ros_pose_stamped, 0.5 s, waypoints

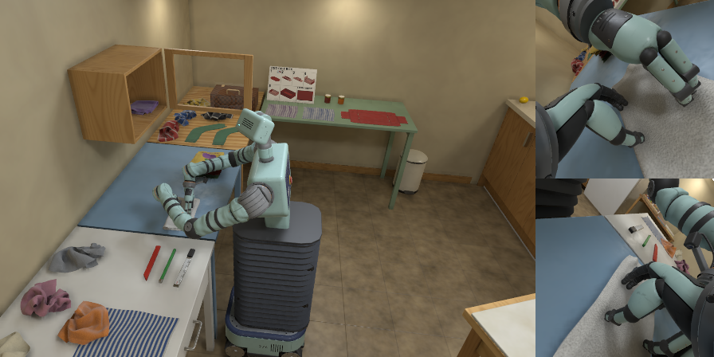R 439 -83 20, 0 3 -100, -3 100 3, 54, tips 13 6 105, 18 72 105, 3 73 106. L 522 -77 20, 0 -3 -100, -4 100 -3, 54, tips 13 -6 104, 18 -72 105, 3 -72 105. Base. Camera -56 1448 1227, 6 -84 -54, -99 -10 5
right_pose: {position: {x: 0.4386, y: -0.0831, z: 0.0198}, orientation: {x: -0.016, y: 1.000, z: 0.017, w: 0.000}}
right_gripper: {position: 0.0538}
right_thumb: {thumb_x: 0.0127, thumb_y: 0.0060, thumb_z: 0.1045}
right_index: {index_x: 0.0178, index_y: 0.0721, index_z: 0.1051}
right_middle: {middle_x: 0.0030, middle_y: 0.0727, middle_z: 0.1056}
left_pose: {position: {x: 0.5223, y: -0.0773, z: 0.0198}, orientation: {x: 0.018, y: -1.000, z: 0.017, w: 0.001}}
left_gripper: {position: 0.0539}
left_thumb: {thumb_x: 0.0125, thumb_y: -0.0060, thumb_z: 0.1041}
left_index: {index_x: 0.0175, index_y: -0.0725, index_z: 0.1051}
left_middle: {middle_x: 0.0033, middle_y: -0.0724, middle_z: 0.1053}
base: {forward: 0.0000, left: 0.0000, turn_left: 0.000}

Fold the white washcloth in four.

right_pose: {position: {x: 0.4389, y: -0.0832, z: 0.0159}, orientation: {x: -0.016, y: 1.000, z: 0.018, w: 0.000}}
right_gripper: {position: 0.0542}
right_thumb: {thumb_x: 0.0129, thumb_y: 0.0056, thumb_z: 0.1045}
right_index: {index_x: 0.0177, index_y: 0.0723, index_z: 0.1051}
right_middle: {middle_x: 0.0030, middle_y: 0.0726, middle_z: 0.1056}
left_pose: {position: {x: 0.5219, y: -0.0773, z: 0.0177}, orientation: {x: 0.019, y: -1.000, z: 0.017, w: 0.001}}
left_gripper: {position: 0.0543}
left_thumb: {thumb_x: 0.0125, thumb_y: -0.0060, thumb_z: 0.1051}
left_index: {index_x: 0.0175, index_y: -0.0727, index_z: 0.1051}
left_middle: {middle_x: 0.0034, middle_y: -0.0730, middle_z: 0.1053}
base: {forward: -0.0001, left: 0.0002, turn_left: 0.000}
